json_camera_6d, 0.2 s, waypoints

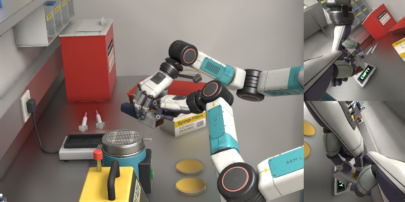R -12 39 1595, -27 85 46, -66 19 -73, 46, tips 13 15 122, 21 76 123, 4 77 123, -12 66 119, -27 70 108. L 33 68 1564, -39 76 52, 79 57 -23, 0, tips 33 -78 94, 29 -114 114, 5 -29 74, -8 -26 68, -19 -28 64. Camera 1655, -4 -93 -36
{"right": {"position": [-0.012, 0.039, 1.595], "rotation": [0.703, 0.498, -0.508, -0.659, 0.189, -0.728], "gripper": 0.046, "thumb": [0.013, 0.015, 0.122], "index": [0.021, 0.076, 0.123], "middle": [0.004, 0.077, 0.123], "ring": [-0.012, 0.066, 0.119], "little": [-0.027, 0.070, 0.108]}, "left": {"position": [0.033, 0.068, 1.564], "rotation": [0.472, -0.316, 0.823, 0.789, 0.569, -0.233], "gripper": 0.000, "thumb": [0.033, -0.078, 0.094], "index": [0.029, -0.114, 0.114], "middle": [0.005, -0.029, 0.074], "ring": [-0.008, -0.026, 0.068], "little": [-0.019, -0.028, 0.064]}}

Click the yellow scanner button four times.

{"right": {"position": [-0.011, 0.033, 1.591], "rotation": [0.702, 0.502, -0.505, -0.657, 0.183, -0.731], "gripper": 0.031, "thumb": [0.020, 0.064, 0.100], "index": [0.020, 0.042, 0.114], "middle": [0.005, 0.060, 0.118], "ring": [-0.012, 0.064, 0.119], "little": [-0.027, 0.070, 0.108]}, "left": {"position": [0.035, 0.062, 1.559], "rotation": [0.466, -0.311, 0.828, 0.801, 0.545, -0.246], "gripper": 0.000, "thumb": [0.033, -0.078, 0.094], "index": [0.028, -0.109, 0.116], "middle": [0.005, -0.029, 0.074], "ring": [-0.008, -0.026, 0.068], "little": [-0.018, -0.028, 0.065]}}
